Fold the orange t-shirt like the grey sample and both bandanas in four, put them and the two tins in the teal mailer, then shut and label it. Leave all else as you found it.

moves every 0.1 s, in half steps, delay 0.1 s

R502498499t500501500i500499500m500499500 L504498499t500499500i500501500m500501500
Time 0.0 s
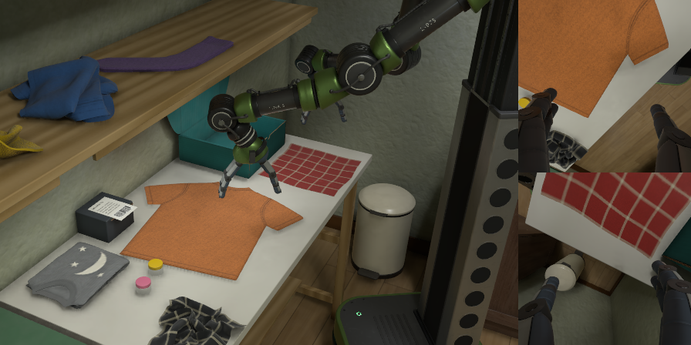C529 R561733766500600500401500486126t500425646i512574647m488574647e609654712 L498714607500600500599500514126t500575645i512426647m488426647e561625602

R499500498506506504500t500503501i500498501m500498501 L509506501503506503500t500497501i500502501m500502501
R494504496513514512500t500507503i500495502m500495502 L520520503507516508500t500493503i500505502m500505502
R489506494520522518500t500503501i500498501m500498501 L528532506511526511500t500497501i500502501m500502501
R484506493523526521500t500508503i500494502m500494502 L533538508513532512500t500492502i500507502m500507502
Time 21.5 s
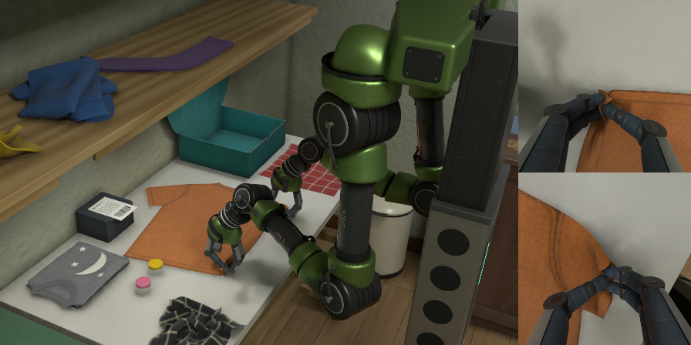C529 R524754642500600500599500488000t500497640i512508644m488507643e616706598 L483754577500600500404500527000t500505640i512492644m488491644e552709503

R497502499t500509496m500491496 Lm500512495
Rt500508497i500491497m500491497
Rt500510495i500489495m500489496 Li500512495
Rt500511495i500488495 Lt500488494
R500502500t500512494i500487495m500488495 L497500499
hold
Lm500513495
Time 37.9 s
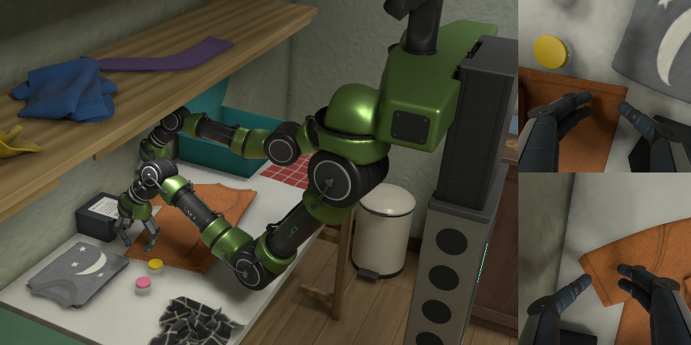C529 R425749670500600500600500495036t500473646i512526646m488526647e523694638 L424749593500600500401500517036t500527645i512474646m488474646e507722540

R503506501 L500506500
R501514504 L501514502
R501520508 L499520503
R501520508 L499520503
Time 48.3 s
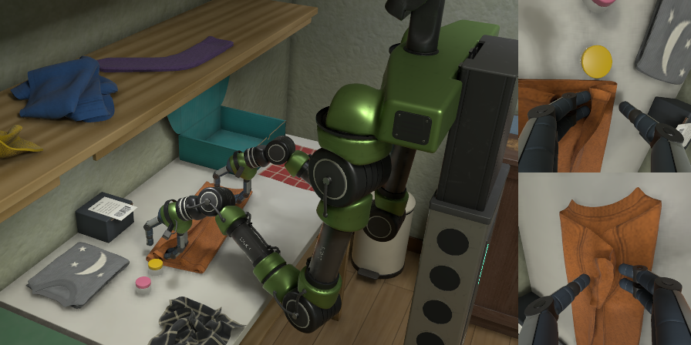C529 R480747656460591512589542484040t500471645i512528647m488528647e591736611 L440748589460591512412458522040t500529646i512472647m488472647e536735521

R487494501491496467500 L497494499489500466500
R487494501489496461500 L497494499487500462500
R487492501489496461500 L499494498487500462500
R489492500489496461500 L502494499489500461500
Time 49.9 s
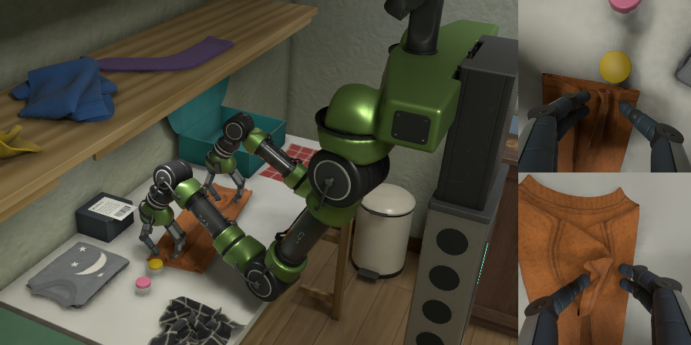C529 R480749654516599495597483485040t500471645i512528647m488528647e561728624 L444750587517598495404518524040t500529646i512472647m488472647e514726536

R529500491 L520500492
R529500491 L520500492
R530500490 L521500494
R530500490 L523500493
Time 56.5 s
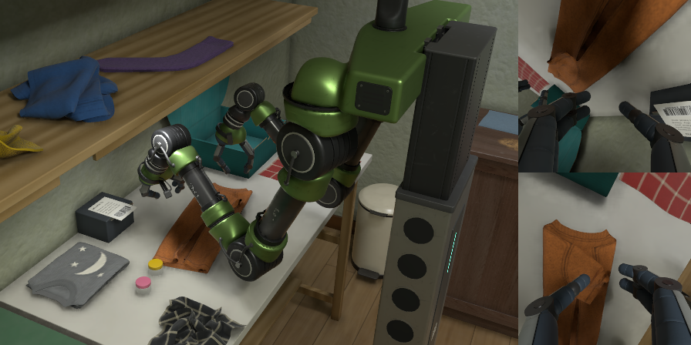C529 R487730665516599499599484499040t500471645i512528647m488528647e556723632 L440723621511580559412535469040t500529646i512472647m488472647e503719545

R512500508501492502500 L489478539531464486500
R511502506501490502500 L489478537530464484500
R509502507500490500500 L488478535530464484500
R509502507500492500500 L487478533528464484500
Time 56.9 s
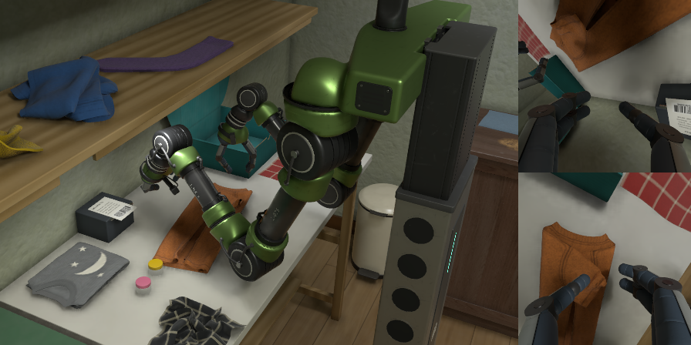C529 R489730667515599500599485503040t500471645i512528647m488528647e558723632 L439720627504570571421546459040t500529646i512472647m488472647e504720545

R509502507500492500500 L487480531528464484500
R511502506501492502500m500499500 L486480529528464483500t500499500i500501500
R511502506501490502500t500501500 L485480527529466482500
R509502505501490502500 L484478526529466482500
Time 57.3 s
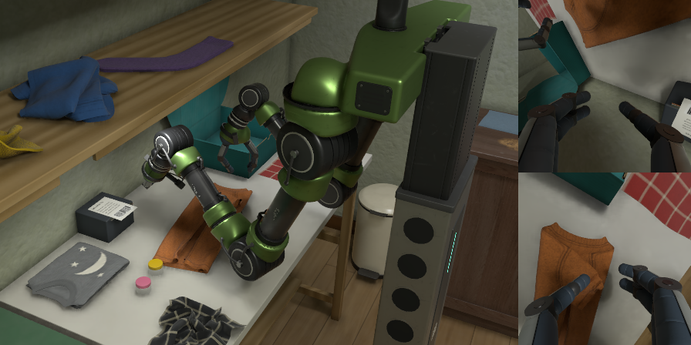C529 R490731668515599501598485509040t500471645i512528647m488528647e558723632 L436716634493556583437561453040t500529646i512472647m488472647e504720545

R509504505501490502500 L484480524529464480500
R509504505501490502500 L483480522529464480500
R509504505503490501500 L482482520528466478500
R509502505501490502500 L483484517528466478500
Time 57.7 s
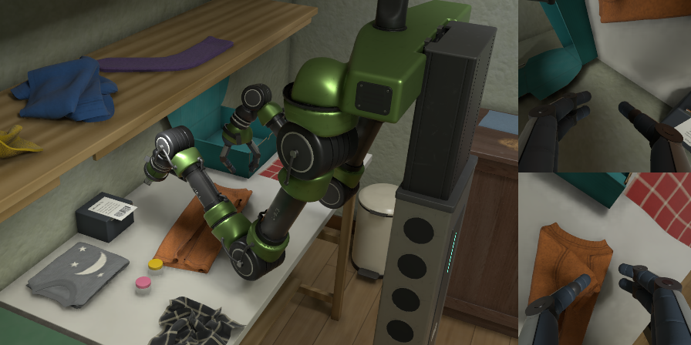C529 R491732669514599502598486514039t500471645i512528647m488527647e560724632 L433713638482545588452574453039t500528646i512473647m488472647e504720546

R509502505501490502500 L483486516526466479500
R509502505501492502500 L484488513525466477500
R506502504501490502500 L483490511525466477500
R505502502501490502500 L482490509525466477500
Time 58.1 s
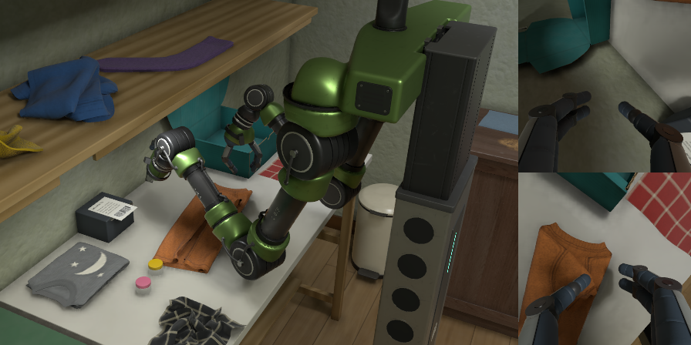C529 R492732671513599504597487520039t500472645i512528647m488527647e561724632 L429710641468533589473587458039t500528646i512473647m488472647e505720546

R506502504501490502500 L484492508525466477500
R508504503501490502500t500501500i500499500m500499500 L485494506525466475500
R508504503501490502500m500499500 L484498504526466474500
R507504502501490502500m500499500 L486500503526466473500
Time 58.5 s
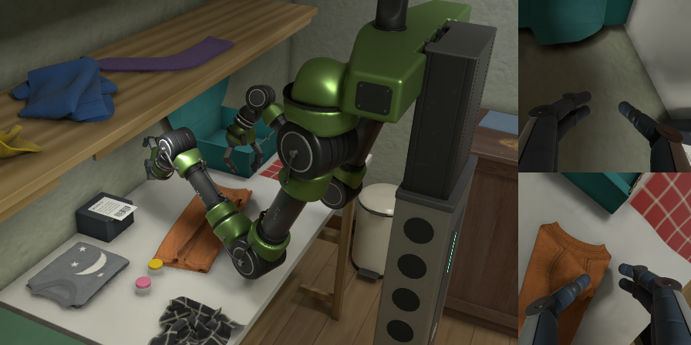C529 R493733672511599505596488525039t500472645i512528647m488527647e562724632 L425709643454525585493595468038t500528646i512473647m488472647e505720546

R505502502501490502500m500501500 L487502501524468473500
R504502500501490502500m500501500 L487502501522470474500
R504502500 L491502499517478483500
Rt500499500 L496500500509488490500
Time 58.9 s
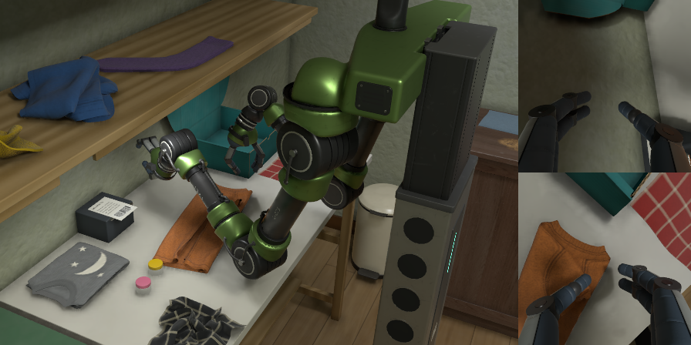C529 R494734672510599505595489530038t500472645i512527647m488527647e562724632 L423709643443521580510598481038t500528646i512473647m488472647e506720547

hold
hold
hold
R502500499501496502500 L497502499507490491500
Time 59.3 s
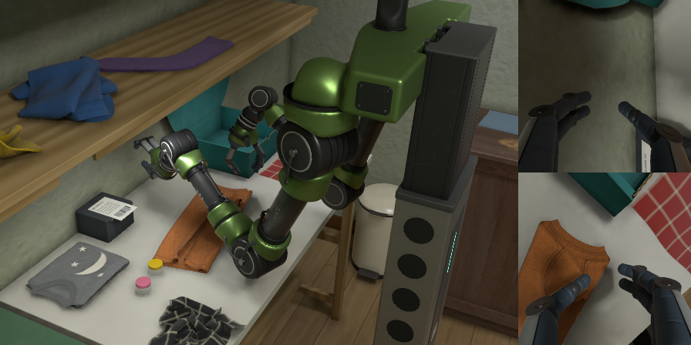C529 R494734672510599506594489532039t500472645i512527647m488527647e563725632 L422709644439521576517598487038t500528646i512473647m488472647e506720547

R503500501501494502500 L495506498514480481500
R504502500501490502500 L491510499518472476500
R504504500501490502500 L492514501521468470500
R504504500501488502500 L491516504521468470500
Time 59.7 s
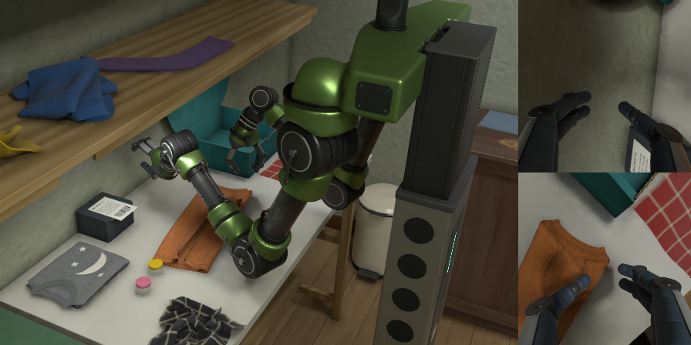C529 R495734673509599506593490536039t500472645i512527647m488527647e563725632 L420711643433522571527596497038t500528646i512473647m488472647e506720547

R504504500501490504500 L493518505520468468500
R504504500501490504500 L494522507520468468500
R504504499501490504500t500501500i500499500m500499500 L497522508519470467500m500501500
R504504499501488502500 L497524510517470467500
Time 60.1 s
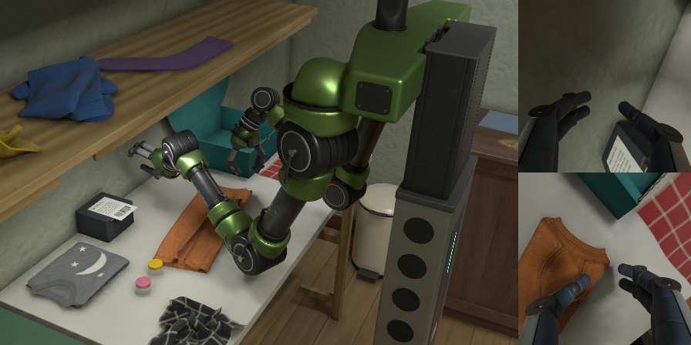C529 R495735673507600507591491541039t500472645i512527647m488527647e564725631 L419714644425527560543589514038t500528646i512473647m488472647e505719549

R504504499499488503500 L498526512516470466500
R504506500499488503500 L500528515516468466500
R504506500500490504500 L502530516516468466500
R504506499501490504500 L505530517514470464500
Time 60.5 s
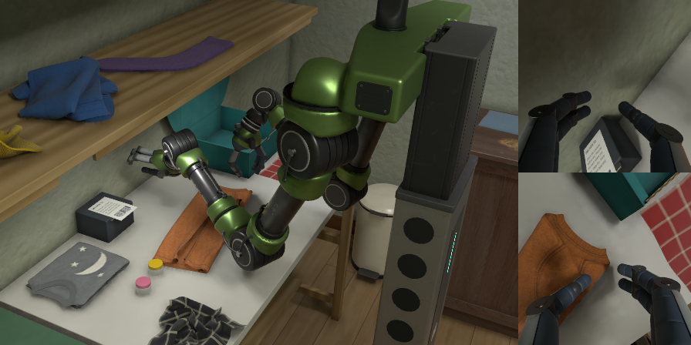C529 R495736673505600507588492547037t500472645i512526647m488526647e565725631 L418719646421536550555577532038t500528646i512473647m488473647e504718551

R504504499501490504500 L507530519514470464500
R503504497501488502500 L510532520511470463500
R503504497499488503500 L513534523511470463500
R501506497499490503500 L517532526511472463500
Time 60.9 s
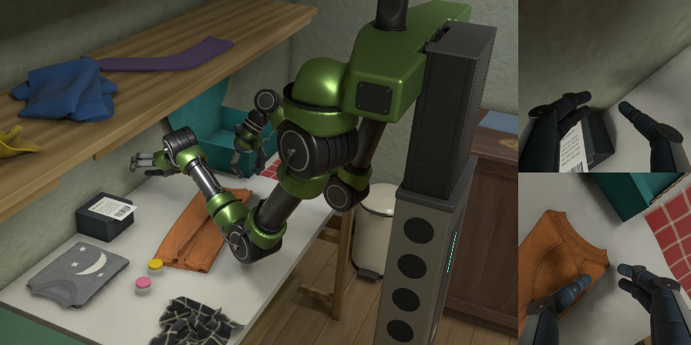C529 R496737673502600508585494552037t500472645i512526647m488526647e566725630 L419724649422547540562564546038t500528646i512473647m488473647e503716555

R502506499500490504500 L519532525509472464500
R502506499500490504500 L521530526509472464500
R503504497500490504500 L526532526509470462500
R503506497500490504500 L529532529507470463500
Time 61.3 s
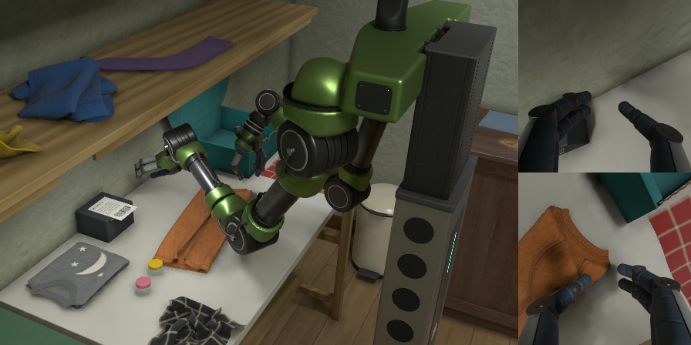C529 R496739673500600508582496558037t500472645i512526647m488526647e567725630 L422731654428563530565545561038t500528646i512473647m488473647e501713560

R502506495500488504500 L533532530506472461500
R500506496500488504500 L537528533504472462500
R500506496500488504500 L540528531503472460500t500499500i500501500
R500506496500490504500 L543524532503472460500
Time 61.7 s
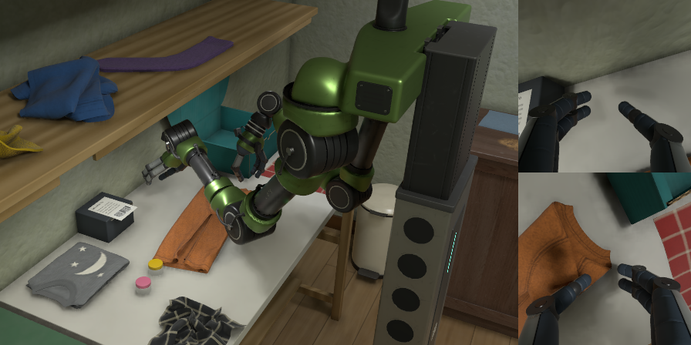C529 R496740673497600507578498563037t500472645i512526647m488526647e568726630 L428737659439577521561529574038t500528646i512473647m488473647e499709565

R502506495500490504500 L547524533502470461500
R500506494500490504500 L550520534502470461500
R500506494500488504500 L553518535500470461500
R500506494500488504500 L556516534500472461500
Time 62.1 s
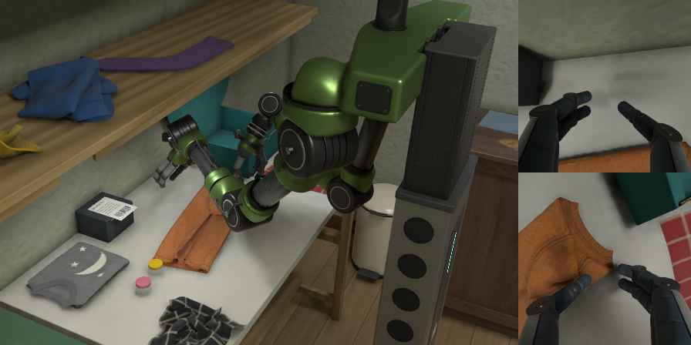C529 R496741672494600506574500567037t500472645i512526647m488526647e569726629 L436741665455589513553515584037t500527646i512474647m488473647e498705571

R500506494500490504500 L558514533498472462500
R500506494500490504500 L561510534497472460500
R500506494500490504500 L565508532497472460500
R502506493500488504500 L567504534495472461500
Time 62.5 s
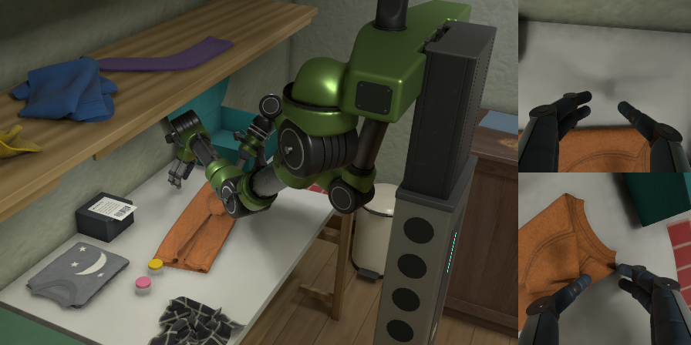C529 R495743672491599506569502572037t500472645i512526647m488526647e569726629 L445744671474597506540505591037t500527646i512474647m488473647e497699577

R501506491500488504500 L571502532495472461500
R498506490500488504500 L573498531493472462500
R498506490500490504500 L570496530492472464500
L551494521494480474500
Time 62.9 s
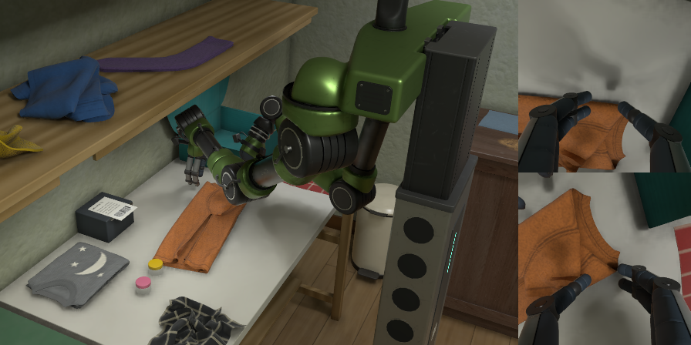C529 R495744671488599505564504576037t500472645i512526647m488526647e570726628 L458745677496600500526501597037t500527646i512474647m488473647e496693583

R500502496499496503500
hold
hold
hold
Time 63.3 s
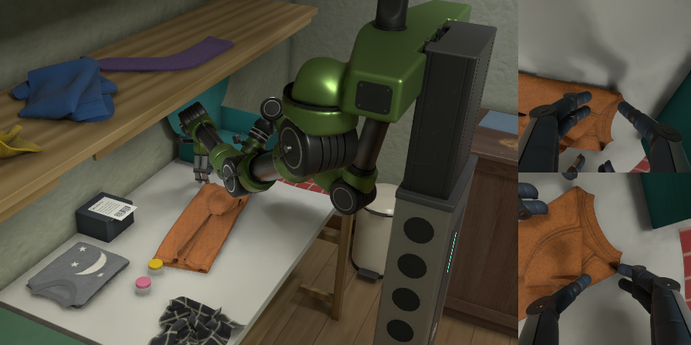C529 R495744670487599504562506578037t500472645i512526647m488526647e571726628 L462744679505600498519501598037t500527646i512474647m488473647e497690586

hold
hold
hold
L500498496
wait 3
R499512496 L502510495
R498524494 L502524495
R496536491 L504536494
